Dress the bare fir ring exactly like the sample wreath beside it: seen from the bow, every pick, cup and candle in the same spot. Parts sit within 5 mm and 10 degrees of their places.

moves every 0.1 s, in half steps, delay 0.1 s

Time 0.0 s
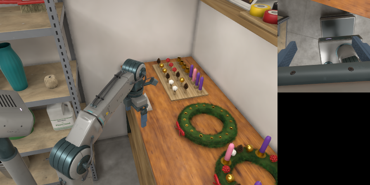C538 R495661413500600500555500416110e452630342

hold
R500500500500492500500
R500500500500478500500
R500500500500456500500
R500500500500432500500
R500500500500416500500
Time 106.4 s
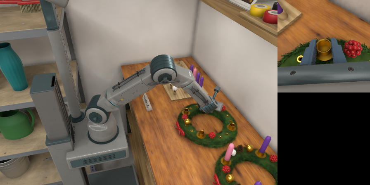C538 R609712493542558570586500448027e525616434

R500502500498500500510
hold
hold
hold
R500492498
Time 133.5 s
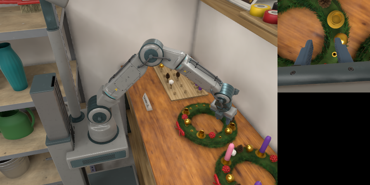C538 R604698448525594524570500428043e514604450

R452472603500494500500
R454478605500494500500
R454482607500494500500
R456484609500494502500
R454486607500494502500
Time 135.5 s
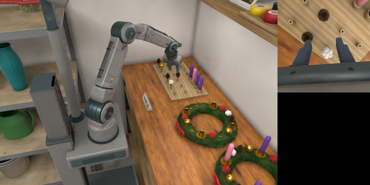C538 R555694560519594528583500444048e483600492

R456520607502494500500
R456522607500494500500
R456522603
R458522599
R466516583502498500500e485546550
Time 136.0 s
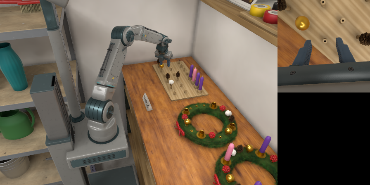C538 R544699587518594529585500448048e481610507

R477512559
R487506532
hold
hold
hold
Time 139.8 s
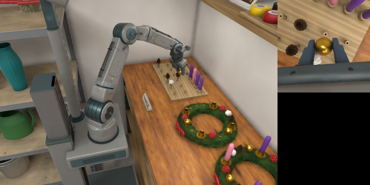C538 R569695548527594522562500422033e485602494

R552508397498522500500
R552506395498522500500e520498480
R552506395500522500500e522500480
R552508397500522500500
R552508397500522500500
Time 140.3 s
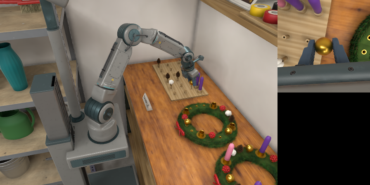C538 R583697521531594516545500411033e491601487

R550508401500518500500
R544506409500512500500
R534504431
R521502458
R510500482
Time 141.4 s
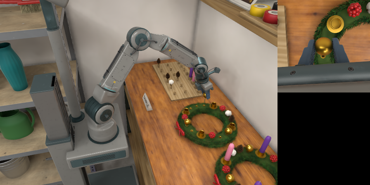C538 R596699495532594512533500406033e500602479

R502530496
R500532500
R500536500
R500540500
R500538500
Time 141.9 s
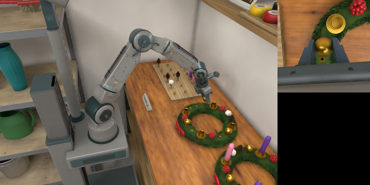C538 R596706495532594511533500406033e504604479

R498532500
hold
R500506498
R500502500
hold
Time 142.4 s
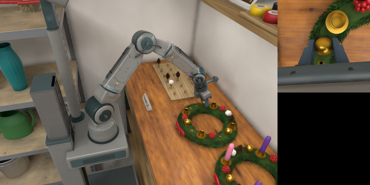C538 R596712494532594512533500406033e506607480

R500502500500500500509
hold
hold
hold
R498496500
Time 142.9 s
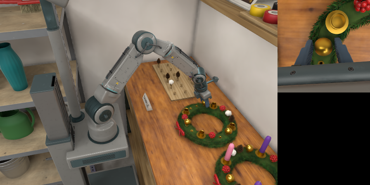C538 R596713494532594512533500406042e506607480

R494484498
R488470500
R478452514
R467442535500496500500e452474513
R459446565498490500500
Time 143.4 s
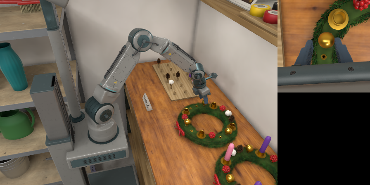C538 R593705496533594512533500406042e502603479

R454462589498484500503
R456478605500480500500
R458486611500478500500
R460492611500478500500
R463496613500480502500
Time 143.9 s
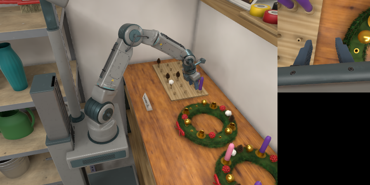C538 R582698521531594516548499412045e492600485

R463500613500480502500
R462500611500480500500
R463500613502478500500e487522542
R462502611502480500500
R464510607500482500500
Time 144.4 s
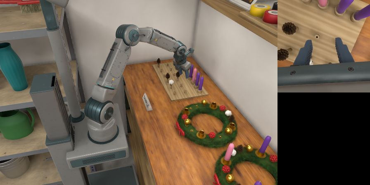C538 R572697550526594522563500423045e488604495

R468516597500486500500
R479522566
R487524536502496500500
R494514512
hold
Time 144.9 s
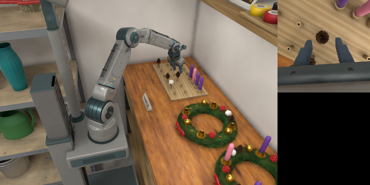C538 R565702568524594524570500428045e487612505

hold
hold
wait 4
R502510500
R502522504
R506536508
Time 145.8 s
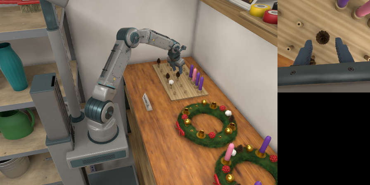C538 R565704568524594524570500428045e488612505

R508542510
R508538508
R506528508
R502514504
hold
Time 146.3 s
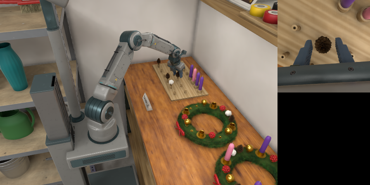C538 R567712570524594524570500428045e491617508

hold
R500500500500500500484
hold
hold
hold
R500492498500500500496
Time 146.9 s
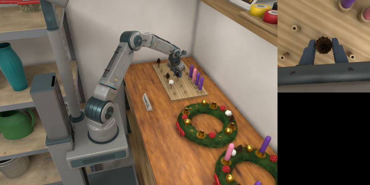C538 R567713571524594524570500428032e491618508

R500478500
R500460498
R502444496
R506440482
R511442458500502500500
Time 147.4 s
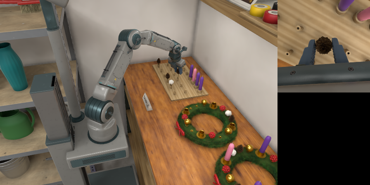C538 R567704570524594524570500428032e490615506

R518454428500504500500
R524468405500508500500e493460456
R528480393498512500500
R528488389498514500500
R527494387500514500500
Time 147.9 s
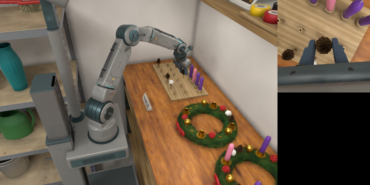C538 R573694549526594522565500424032e488605496

R527500387500514500500
R528502389500514500500
R528504389500514500500
R527504387500514500500
R528506389498514500500
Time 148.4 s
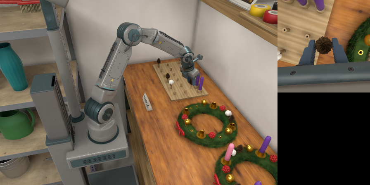C538 R580695519529594519555500416032e490598483

R528506389498514500500e513494470
R528506389500514500500e515496470
R528506389500514500500
R528506389500516500500
R528506389500516500500
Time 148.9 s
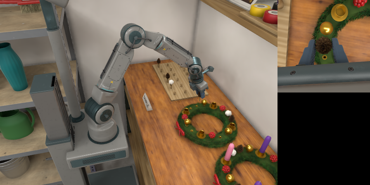C538 R588696490531594515544500410032e494596474

R528506389500514500500
R527506387498514500500
R528506389498514500500
R528506389500514500500
R528506389500514500500
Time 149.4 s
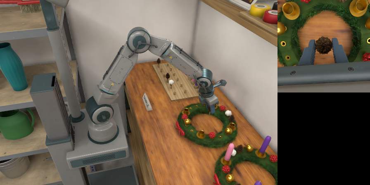C538 R595698462533594511531500405032e501597464

R528506391500510500500e533516467
R526506397500508500500
R522504415
R515502442
R507502468
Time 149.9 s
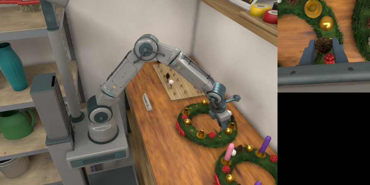C538 R602699436533594509524500403032e509601455

hold
hold
hold
hold
hold
hold
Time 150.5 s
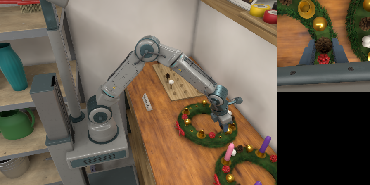C538 R603700433533594508524500403032e510602453

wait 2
R498510498
R496522496
R498530498
R500532498
R498538500
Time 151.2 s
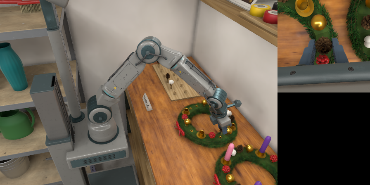C538 R602704433533594508524500403032e512603452

R498542498
R500538500
R500530500
R500516500
hold
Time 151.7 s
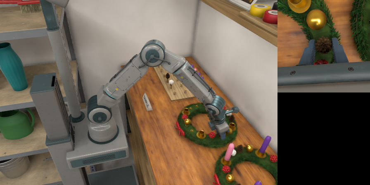C538 R602713433533594508524500403032e516606451

R500502500
hold
R500502500500500500510
R500502500500500500509
hold
hold
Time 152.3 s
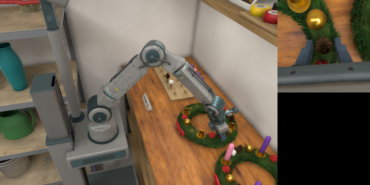C538 R602714433533594509524500403041e516606450

R500496500
R496486500
R490472500
R476448507
R466432519500498500500
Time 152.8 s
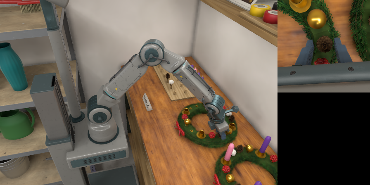C538 R601711433533594508524500403041e514604451

R459432541500496500500
R455446563500494502505
R456462583500490502500e443468533
R456472595500486500500
R458484603500484500500
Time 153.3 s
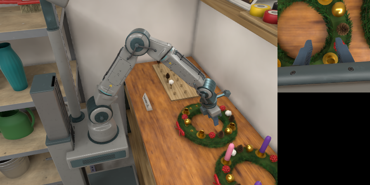C538 R591696445533594510529500404046e499594456

R458492605500484500500
R460500607500484500500
R462502607500484500500
R464504607500484500500
R462504607500484502500
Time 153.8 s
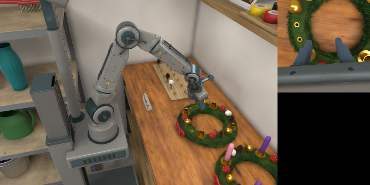C538 R580694473532594514542500409046e489590462

R462504607500484502500
R464504605500484500500
R464504605500484500500e483502536
R462504607502484500500e483504538
R462504609502484500500
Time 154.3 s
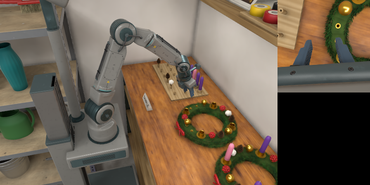C538 R570695500529594518555500416046e484590470

R462504607500484500500
R462502605500484500500
R462504607500484500500
R464504605500484500500
R464504607500484500500
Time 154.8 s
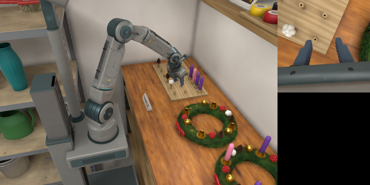C538 R560696528526594522566500425046e481592480

R462504607502486500500
R462504605502488500500
R464510599500490500500
R470518587500494500500
R479524558
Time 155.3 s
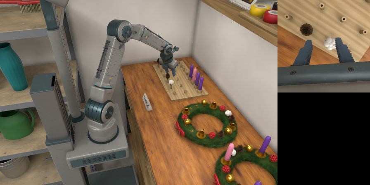C538 R550698555523594525575500433046e479598492

R491526528
R498516508
hold
hold
hold
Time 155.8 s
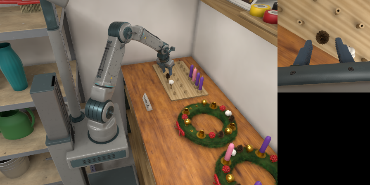C538 R547702564523594526575500434046e479602497

hold
R500510502500498500500
R500522506e502512514
R504536510
R506542512
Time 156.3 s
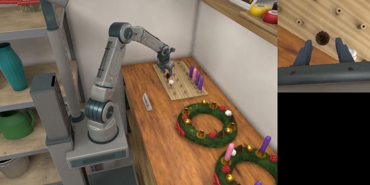C538 R547705565522594526576500435046e479603498

R508538510
R506528508
R502514504
hold
hold
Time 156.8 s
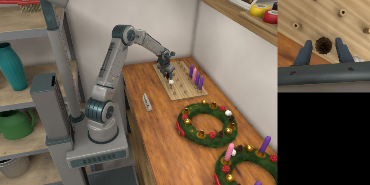C538 R549713567522594526576500435046e482607503

R500500500500500500483
hold
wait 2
R500498500500500500496
R500484500
R500468500
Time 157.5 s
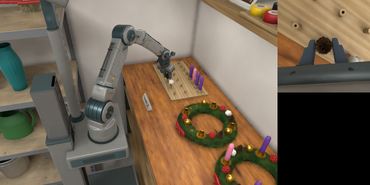C538 R549713567522594526576500435032e482607503

R500446498
R502432494500502500500
R510426478500504500500
R521430458500508500500
R535444433500514500500
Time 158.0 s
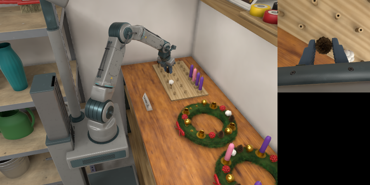C538 R549699565523594526575500434032e479602498

R544464413500520500500
R548486401500524500500
R552498395500524500500e507486472
R552508393500524500500
R552516393500524500500
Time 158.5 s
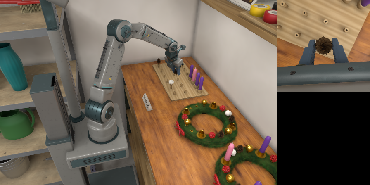C538 R561691543527594522562500422032e479596488

R552520393500524500500
R552520395498524500500
R552520395498524500500
R550520395500524500500
R550518397500522500500
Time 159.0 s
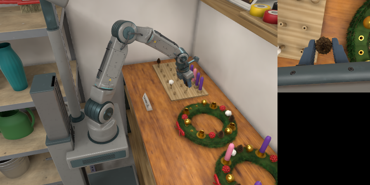C538 R574696515531594515544500410032e485595481

R546516405500516500500
R534514431500508500500
R521510456500504500500
R508504480
R502500494
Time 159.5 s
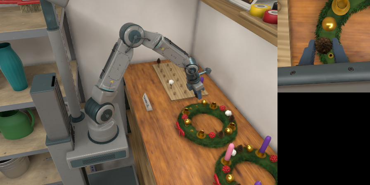C538 R585699494532594512533500405032e493596476

hold
hold
R500510498
R500522498e506508510
R500530498
R500532500
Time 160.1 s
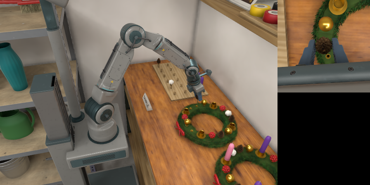C538 R585702493532594511532500405032e494597476

R500538498
R500540498
R498538500
R498530500
R500516500
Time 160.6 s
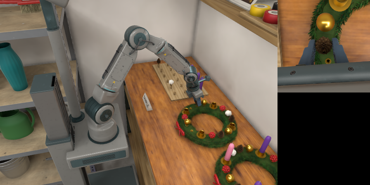C538 R585711493532594511532500405032e499600478

hold
hold
R500502500500500500510
R500502500500500500509
hold
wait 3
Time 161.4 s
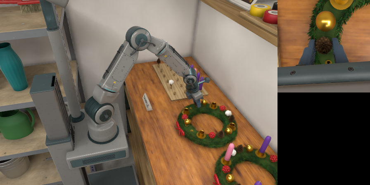C538 R585713493532594512533500405032e500601478

R500498500
R496484498
R490468498
R476446503
R464432513500498500500
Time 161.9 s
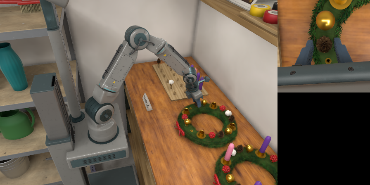C538 R584710493532594511532500405041e498599477

R453434537500494500500
R447450561500492500505
R444474583498490500500
R444490593500490500500
R446506601500490500500
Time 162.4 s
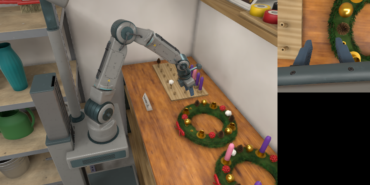C538 R572697505532594513538500407046e483592477

R450514603500490500500
R452518605500490500500e477516553
R452520603500490500500
R454518599500492500500
R458516591500494500500
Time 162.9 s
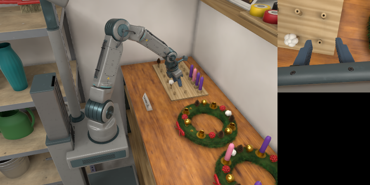C538 R558700531531594515546500411046e476595488

R468512569
R479508542
R490502518502498500500
hold
R500500500
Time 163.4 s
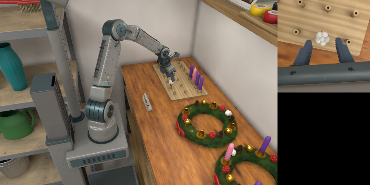C538 R551703547530594516548500413046e473599496

hold
R502502500
R502510500
R504522504
R506536508
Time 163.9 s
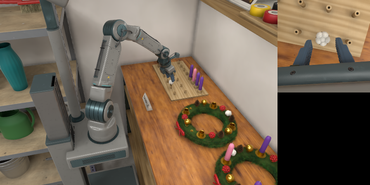C538 R551704547530594517549500413046e473599496

R510542510
R510538508
R508526504
R504514502
R502504500
